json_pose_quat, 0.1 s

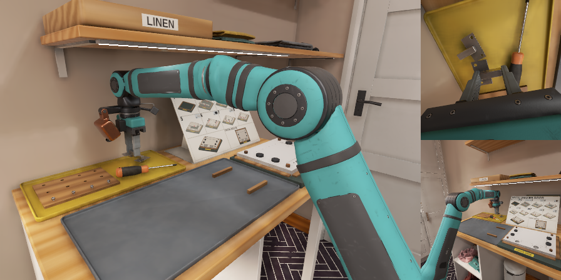R 726 540 66, 0 0 -100, -83 -55 0, 41. Base. Camera -92 430 352, 94 -18 -30, -19 -98 1
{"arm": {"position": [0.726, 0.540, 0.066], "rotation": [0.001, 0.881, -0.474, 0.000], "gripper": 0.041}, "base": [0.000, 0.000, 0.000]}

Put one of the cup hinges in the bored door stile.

{"arm": {"position": [0.717, 0.468, 0.080], "rotation": [0.002, 0.881, -0.474, 0.000], "gripper": 0.031}}
